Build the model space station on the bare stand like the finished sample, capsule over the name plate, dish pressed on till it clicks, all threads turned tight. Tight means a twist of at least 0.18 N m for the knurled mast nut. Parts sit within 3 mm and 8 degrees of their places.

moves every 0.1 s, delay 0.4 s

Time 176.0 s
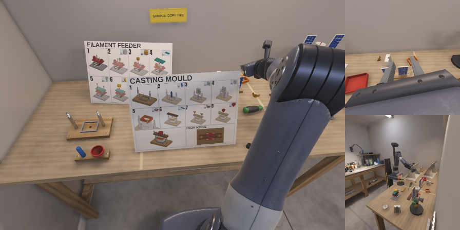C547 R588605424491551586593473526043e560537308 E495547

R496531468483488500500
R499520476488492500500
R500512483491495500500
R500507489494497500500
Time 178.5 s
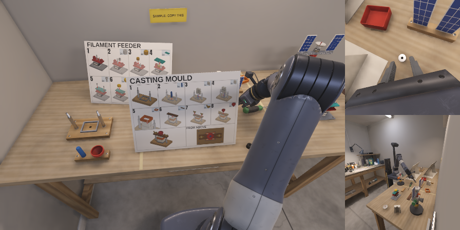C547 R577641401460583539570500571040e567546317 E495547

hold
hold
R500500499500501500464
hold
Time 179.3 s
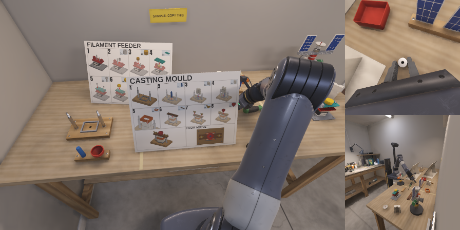C547 R575646404461583539571500571025e566548320 E495547

R501487499
R503474497501500500500
R510463491502503500500
R517458483502506499500
R522454476502508499500
R522455471502509499500
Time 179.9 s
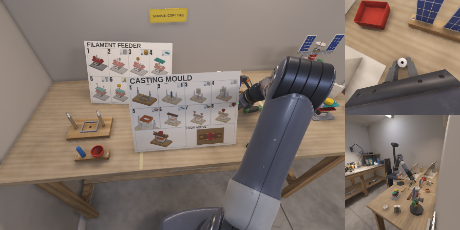C547 R575641403461583540571500571025e566546318 E495547

R522455467503510498500
R521456465503510498500
R519457462503510498500
R516459461502511498500
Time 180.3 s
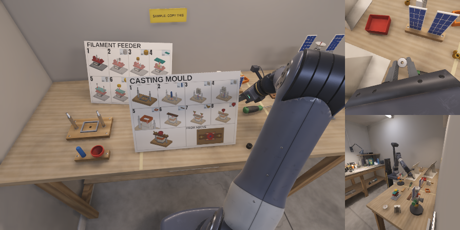C547 R582625396466582546577497563025e563535304 E495547

R513461459502511498500
R512462456503512498500
R514465454502514499500
R520470455500516500500
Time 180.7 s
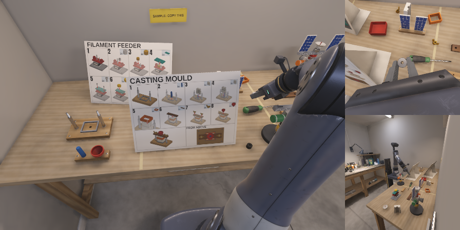C547 R591607380476581554586492550025e556526285 E495547

R533480463498519503500
R544490473496521506500
R542499484495518507500
R533503492496513506500
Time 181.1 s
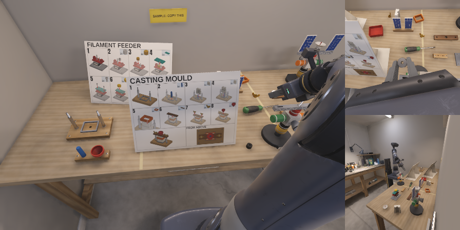C547 R598590359491579560595489529025e544522269 E495547

R522504497497508504500
R513503498498505502500
R506501499
hold
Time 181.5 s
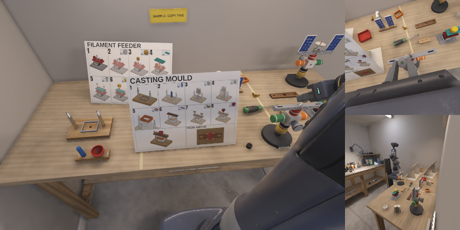C547 R612588351498582557600498506025e548523270 E495547

hold
hold
hold
hold
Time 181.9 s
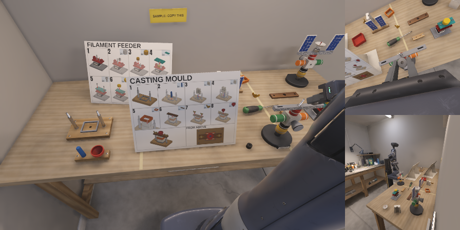C547 R618589350500583556600500500025e550523271 E495547

hold
R498501509
R496502517
R496504520
R497505516
R498506509
R499506503
